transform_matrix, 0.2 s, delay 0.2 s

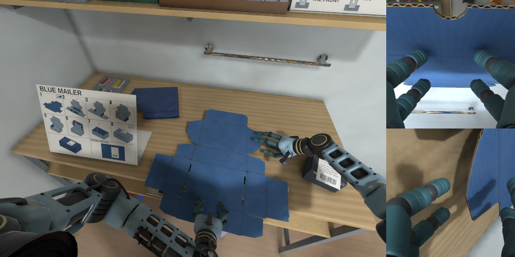R 633 -193 868, 37 60 -71, 19 70 69, 58, tips 19 -8 131, 19 66 131, -19 67 131, -19 -9 131. L 330 2 850, 80 0 -60, 0 100 0, 46, tips 19 31 132, 19 -31 131, -19 -31 131, -19 31 131. Base. Camera 129 17 1496, 64 16 -75, 24 -97 0
right matrix: -0.910 0.195 0.366 0.633 0.391 0.698 0.600 -0.193 -0.138 0.689 -0.711 0.868; gripper: 0.058; thumb: 0.019 -0.008 0.131; index: 0.019 0.066 0.131; middle: -0.019 0.067 0.131; ring: -0.019 -0.009 0.131
left matrix: -0.598 0.003 0.801 0.330 0.001 1.000 -0.003 0.002 -0.801 -0.001 -0.598 0.850; gripper: 0.046; thumb: 0.019 0.031 0.132; index: 0.019 -0.031 0.131; middle: -0.019 -0.031 0.131; ring: -0.019 0.031 0.131
base: 0.000 0.000 0.000

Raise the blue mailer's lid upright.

right matrix: -0.909 0.196 0.369 0.649 0.393 0.700 0.596 -0.151 -0.141 0.686 -0.714 0.852; thumb: 0.019 -0.008 0.130; index: 0.019 0.067 0.131; ring: -0.019 -0.008 0.130
left matrix: -0.598 0.004 0.802 0.331 0.000 1.000 -0.005 0.002 -0.802 -0.003 -0.598 0.849; gripper: 0.047; thumb: 0.019 0.032 0.132; middle: -0.019 -0.032 0.131; ring: -0.019 0.032 0.131
